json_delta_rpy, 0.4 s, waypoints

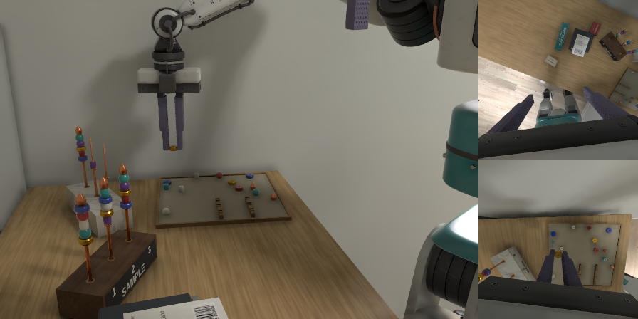R 224 -682 118, -1 0 -100, -76 65 1, 19. L 370 -51 403, 0 0 -100, 0 -100 0, 128. Base. Camera 770 158 416, -63 -71 -32, -75 66 0

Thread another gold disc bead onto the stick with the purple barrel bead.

{"right": {"position": {"x": 61.9, "y": -1.3, "z": 69.6}, "rotation": {"roll": -0.1, "pitch": -0.3, "yaw": 0.1}, "grip": 0.11}, "left": {"position": {"x": -0.2, "y": 1.0, "z": 0.4}}}
